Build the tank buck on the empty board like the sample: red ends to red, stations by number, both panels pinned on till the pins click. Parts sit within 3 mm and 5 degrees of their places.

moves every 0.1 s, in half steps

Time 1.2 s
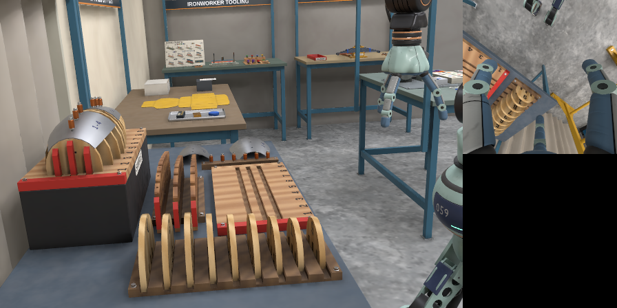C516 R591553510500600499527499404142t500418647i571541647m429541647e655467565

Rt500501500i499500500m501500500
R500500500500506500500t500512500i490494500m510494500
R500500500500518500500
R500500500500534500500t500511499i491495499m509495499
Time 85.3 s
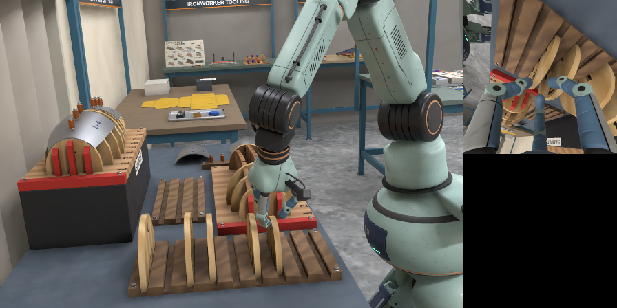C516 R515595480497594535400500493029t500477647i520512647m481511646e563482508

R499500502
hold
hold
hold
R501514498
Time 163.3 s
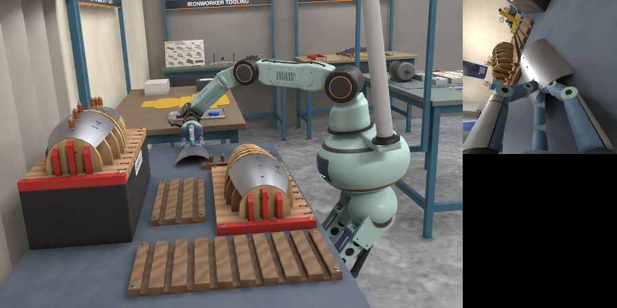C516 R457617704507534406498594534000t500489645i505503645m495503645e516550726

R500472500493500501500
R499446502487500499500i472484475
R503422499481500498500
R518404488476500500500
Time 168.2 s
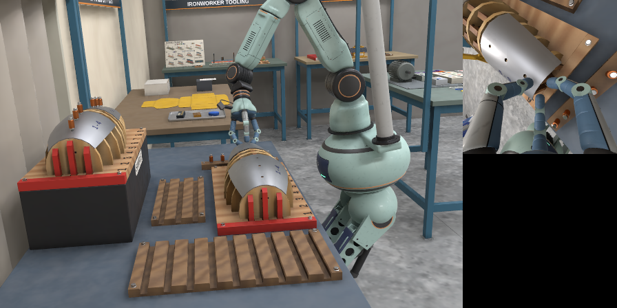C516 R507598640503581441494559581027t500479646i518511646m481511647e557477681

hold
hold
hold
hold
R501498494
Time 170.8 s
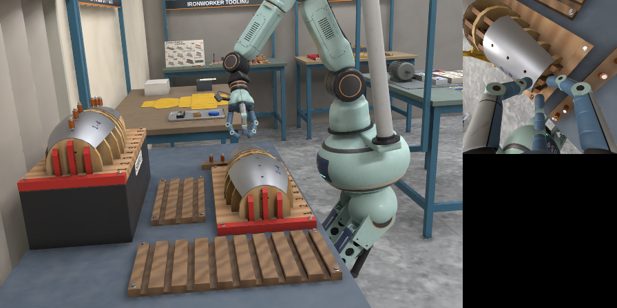C516 R505589640504585447491553584029t500477646i520510647m481511647e563475680

R429530537538466512500
R418550532543462512500
R418552532545462513500
R425550532544464515500
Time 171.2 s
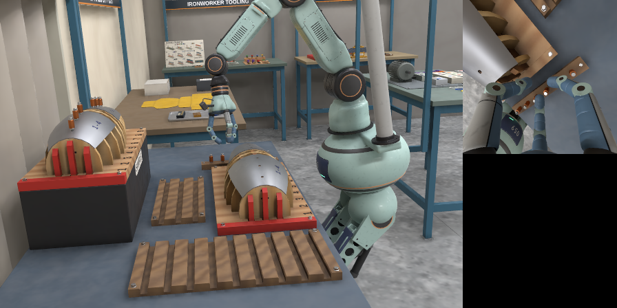C516 R488598649506597476463524590030t500477646i520511647m480511647e550482676

R431544527539466515500
R451534518528476510500
R468522512518486508500
R484510506509492504500
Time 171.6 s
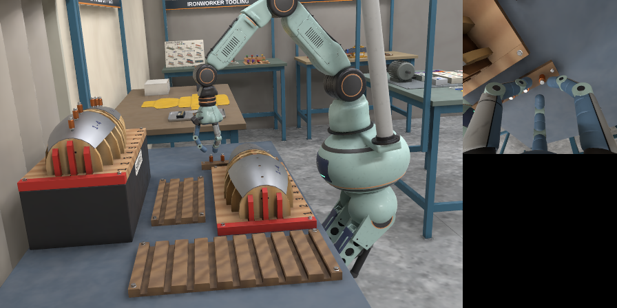C516 R476606654501600499446502584030t500477646i520511647m480511647e541488672

hold
hold
hold
hold
R500508500
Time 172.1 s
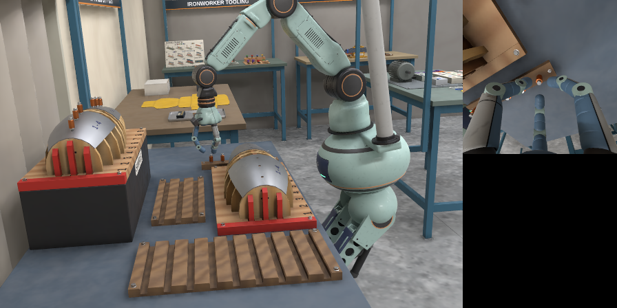C516 R476606654500600500445500583030t500477646i520511647m480511647e541489671

R502518501
R502528501
R500534500t500505500i495498500m505498500
R500530500
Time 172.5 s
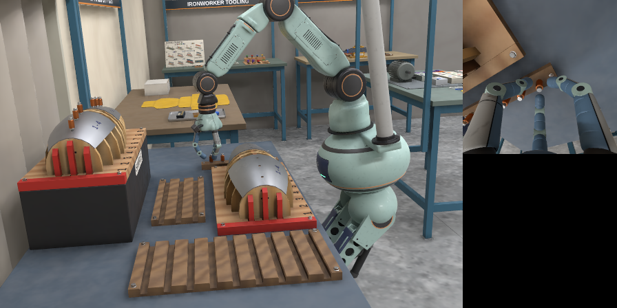C516 R476613654500600500445500583026t500479647i519510647m482510647e538491671

R500520500t500505500i495498500m505498500
R500510500t500505500i495497500m505497500
Rt500505500i495497500m505497500
Rt500505500i495497500m505497500
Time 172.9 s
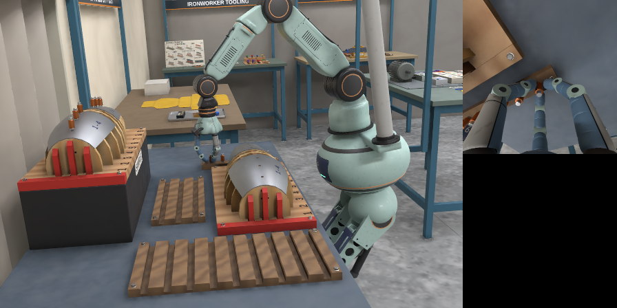C516 R476615654500600500445500583014t500485647i513507647m487508647e537492670

Rt500505500i495497500m505497500
Rt500501500i498499499m502499499
Rt500503498i495497497m506496497
Rt500507496i491495494m510494494
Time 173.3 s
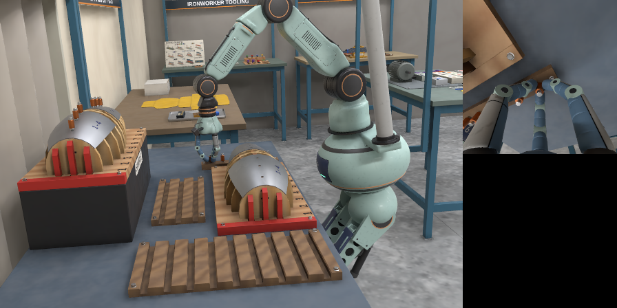C516 R476615654500600500445500583010t500486647i511506647m489507647e537492670

Rt500509495i489494493m511493493
hold
hold
R500492500
R500480500
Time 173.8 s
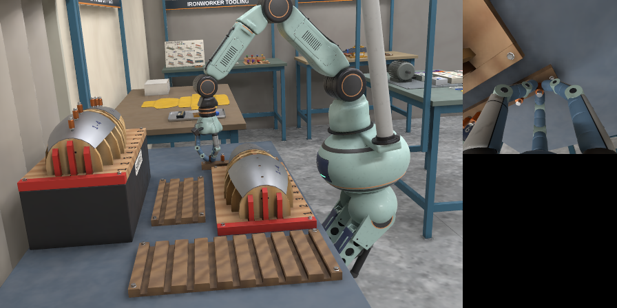C516 R476614654500600500445500583009t500487646i510506646m489506646e537492670

R501468498
R501456498
R500432491
R503408479
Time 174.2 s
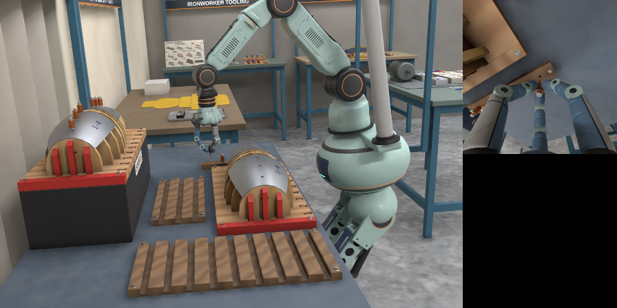C516 R476603653500600500445500583009t500487646i510506646m489506646e542487671

R510398458502500501500
R519402436
R531436411
R542470390
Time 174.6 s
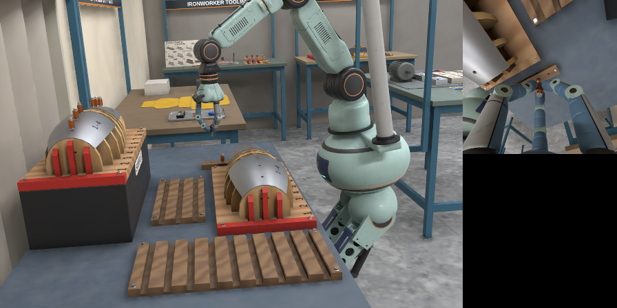C516 R481584639499600501445499583009t500487646i510506646m489506646e552481669

R547488379
R549492379
R551492378
R550492376
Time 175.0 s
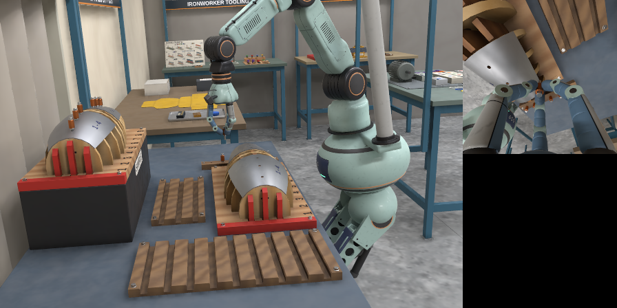C516 R492581613500600501445499583009t500487646i510506646m489506646e555482660

R550492378
R549492379i491494495
R549492379
R550492376
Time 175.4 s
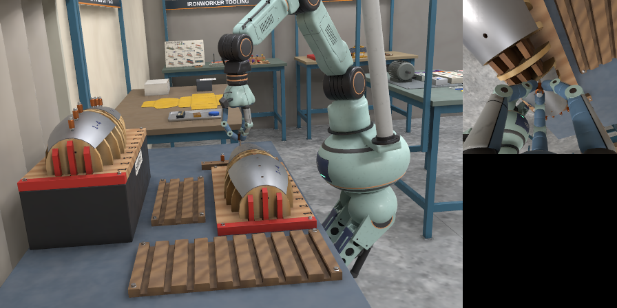C516 R504579586500600501445499583009t500487646i511506646m490506646e556486647

R543494377
R536496374
R522498372
R511500371499500502500
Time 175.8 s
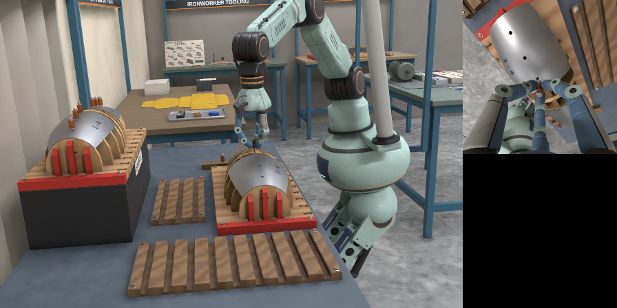C516 R512578558500600501445499583009t500487646i511506646m490506646e556497630

R506506382
R504514406
R501522444
R499526478
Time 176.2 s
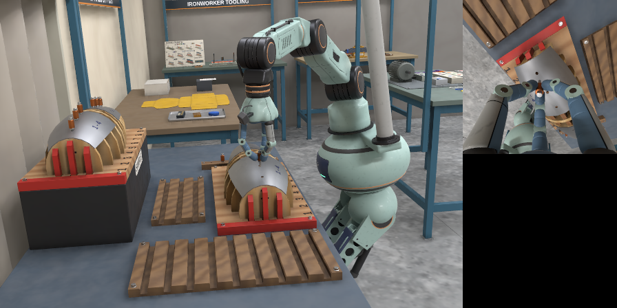C516 R514581538500600501445499583009t500487646i511506646m490506646e555517614

R498516495
hold
hold
hold
hold
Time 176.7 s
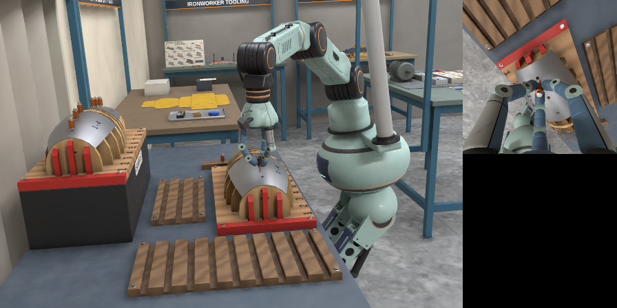C516 R514583537500600501445499583009t500487646i511506646m490506646e555518613

R504506502498500499500t500512494i486492492m515491491
R507514499t500513493i484491490m516490489
R505514498m517490489
R503514499
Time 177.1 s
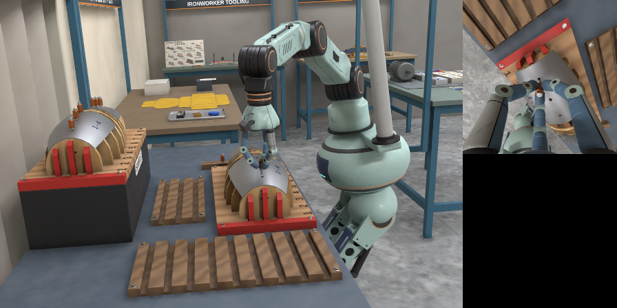C516 R515585537500600500445500583008t500488646i510506646m490506646e555517614

R500514500
R500516500
R500518500
R500524500501500498500
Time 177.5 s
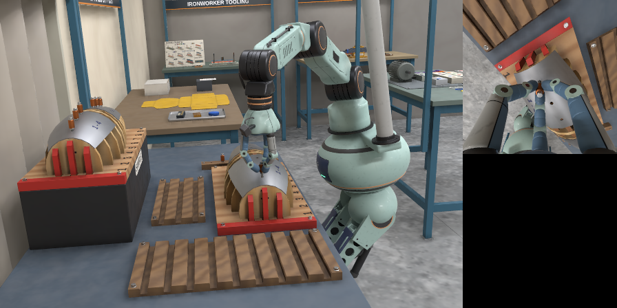C516 R515588537500600500445500583008t500488646i510506646m490506646e555517614

R500524500
R500526500
R500520500500500500500
hold
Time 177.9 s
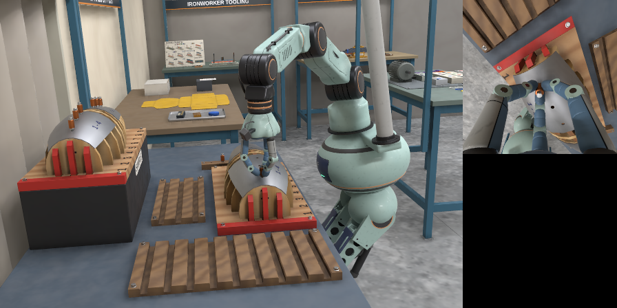C516 R515590537500600499445501583008t500488646i510505646m490506645e555517614

R500516500
hold
R500514500t500510495i488493494m512493493
R500508500t500503498i496498498m504497498
R500500500500500500500t500499500i501500500m499500500
Rt500497500i503502500m497501500
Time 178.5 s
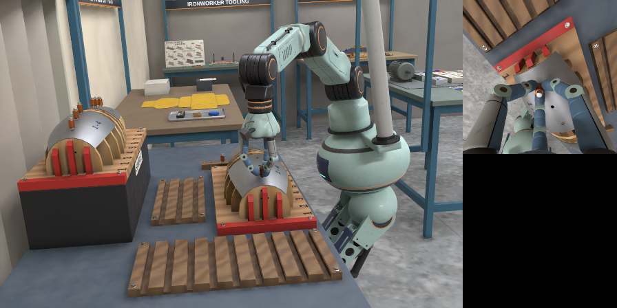C516 R515590537500600499445501583010t500486646i511506646m489506646e555517614

R502498501t500495500i504502500m496502500
R500488500t500491500i508505500m491505500
R500474504
R499466526t500496501m494504501
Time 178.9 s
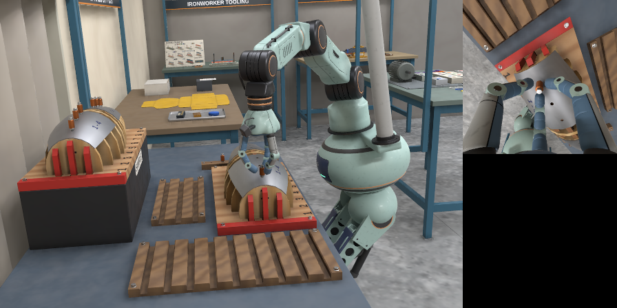C516 R515587537500600499445501583025t500478646i518510646m482510646e555516615

R498464554
R496476588
R494490613
R489498624
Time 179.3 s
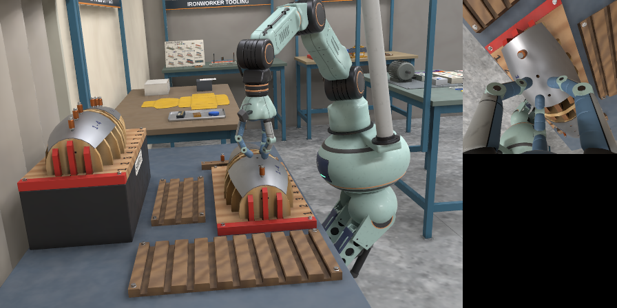C516 R514582555500600498445501583030t500477647i520511646m480512647e556498629

R484502626
R476506625
R467510623
R465512620
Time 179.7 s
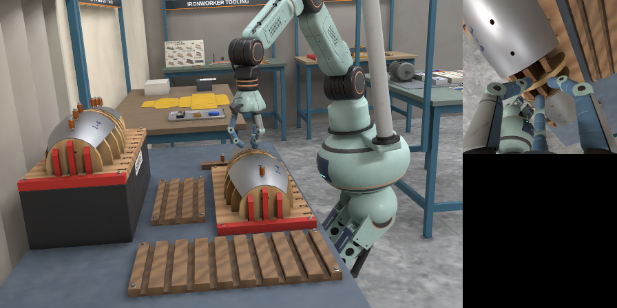C516 R508583582500600498445501583030t500477647i520511646m480512647e557486646

R464510622
R462510621
R462510621
R464512622
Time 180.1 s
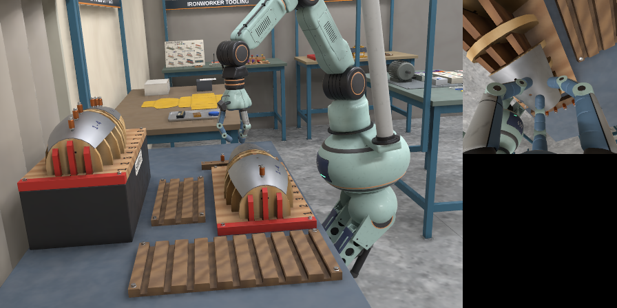C516 R499585609500600498445501583030t500477647i520511646m480512647e557481659

R465512620501500498500
R462510621
R463514619
R468532613
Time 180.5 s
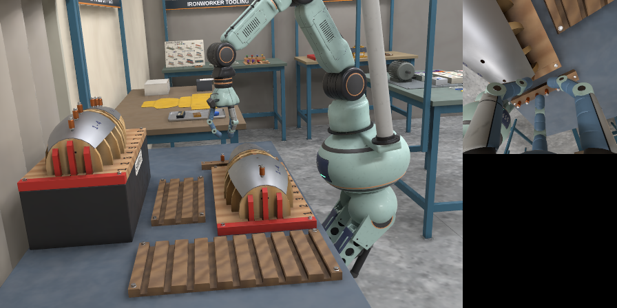C516 R491588636501600498445502583030t500477647i520511646m480512647e556479669

R473550602
R482568575
R491572546
R498556525
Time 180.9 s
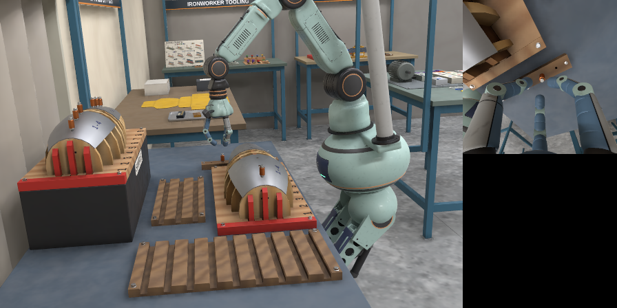C516 R486602653501600498445502583030t500478647i520511646m480512647e549483672

R499536513
R500518504
hold
hold
hold
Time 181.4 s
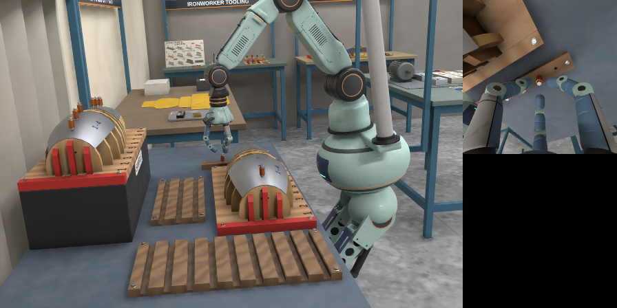C516 R486607655500600499445501583030t500478647i520511646m480512647e547484672

hold
R500506500
R500514500
R500526500
R500532500t500505500i496498501m504497500
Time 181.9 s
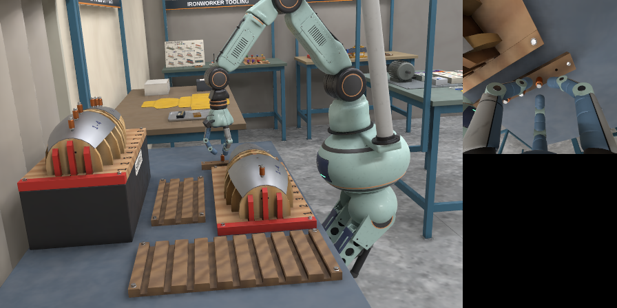C516 R486610654500600499445501583030t500478647i520511646m480512647e545485672

R500528500
R500518500t500505500i496498500m505497500
R502510501t500505500i495497500m505497500
Rt500505500i495497500m505498500
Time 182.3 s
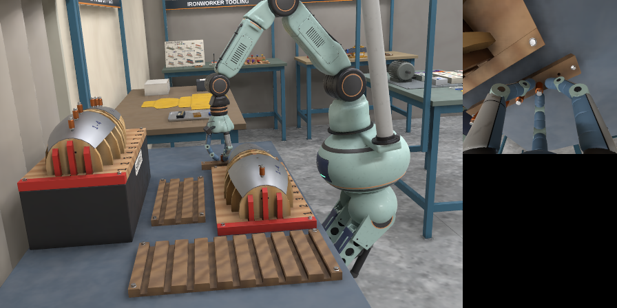C516 R486614655500600499445501583019t500483647i516509647m485509647e542487671

Rt500505500i495497500m505497500
Rt500505500i495497500m505497500
Rt500502499i497499499m502499499
Rt500504497i494497496m506497496
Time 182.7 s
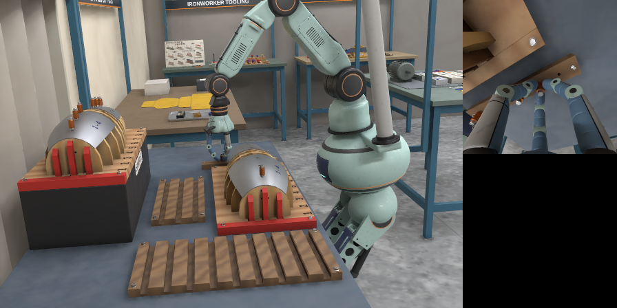C516 R486614655500600499445501583011t500487647i512507648m488507648e542487671

Rt500507495i490494493m510494493
Rt500508495i489494493m511494493
Rt500508496
Ri490495495m510495495
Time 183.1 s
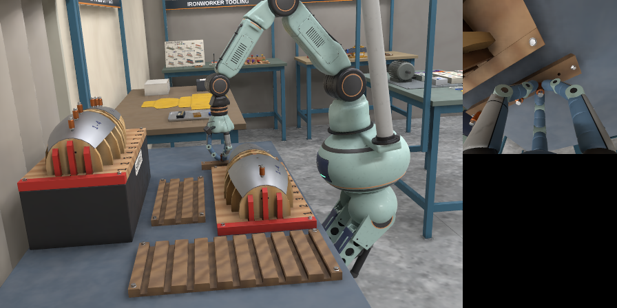C516 R486614655500600499445501583009t500488646i511506646m489506646e542487671

Rt500507497
R500492500
R500482500
R500470500
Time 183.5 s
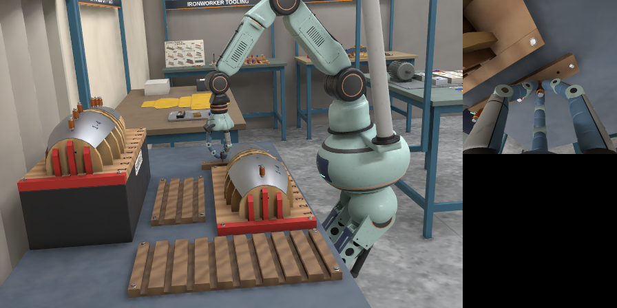C516 R486612655500600499445501583009t500488646i511506646m489506646e543487672

R499456497
R500432489
R501410478
R507400459
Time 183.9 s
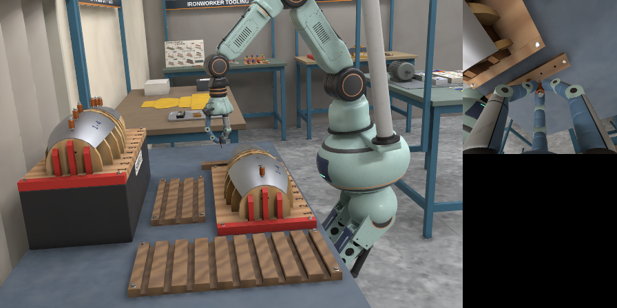C516 R486595651500600499445501583009t500488646i511506646m489506646e551481673

R515404437
R529434410
R538468390
R541484378
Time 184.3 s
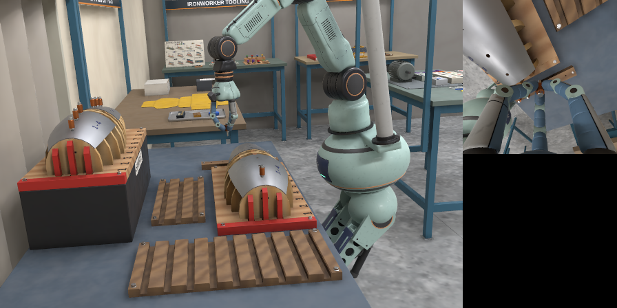C516 R493582630500600499445501583009t500488646i511506646m489506646e559477669

R542488376
R542488376
R543488377
R544490375
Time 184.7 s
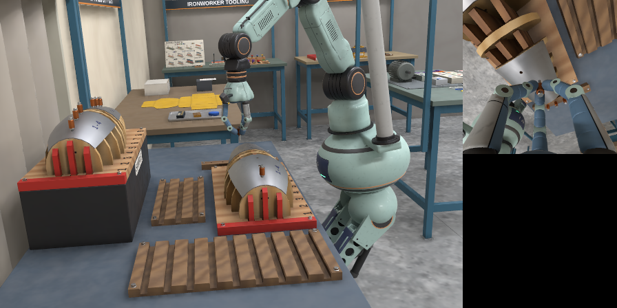C516 R504579603500600499445501583009t500488646i511506646m489506646e560479660

R542490376
R536490378
R531492376497500501500
R522496372
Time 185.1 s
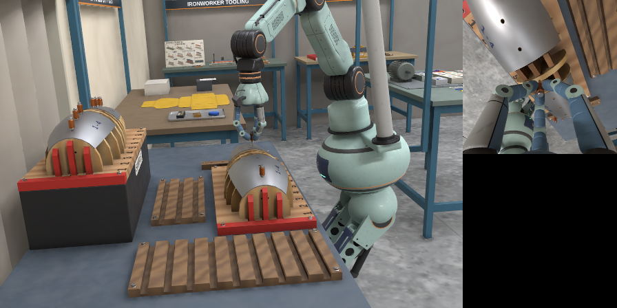C516 R512577575500600499445501583009t500488646i511506646m489506646e559485646

R513498372
R505500384
R503502403
R503510438
